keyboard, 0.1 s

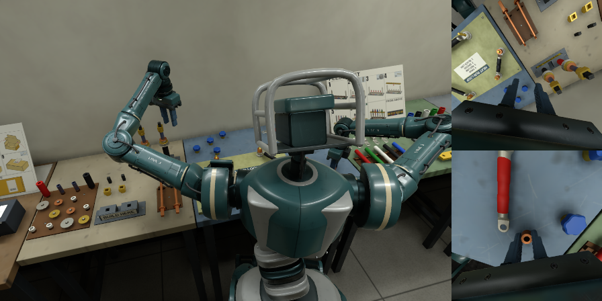R 420 805 873, 0 100 1, 61 -1 79, 20. L -249 555 905, 1 100 -1, -84 1 54, 33. Base. Camera 822, -3 62 79, 100 6 0

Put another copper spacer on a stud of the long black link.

R> a1 r7 s2 x9
